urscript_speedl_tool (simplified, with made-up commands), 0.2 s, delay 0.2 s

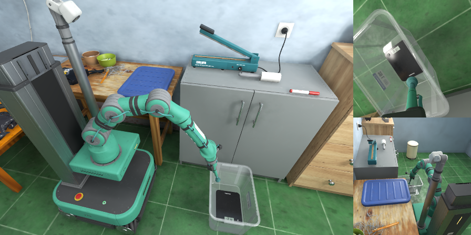R 259 1055 616, 30 95 -4, -80 28 53, 40. Camera 1321, 0 65 76, 100 0 0

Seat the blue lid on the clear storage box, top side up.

speedl(in_tool([-0.034, 0.067, -0.232, 0.04, -0.11, -0.47]), a=5)
rq_move(0)
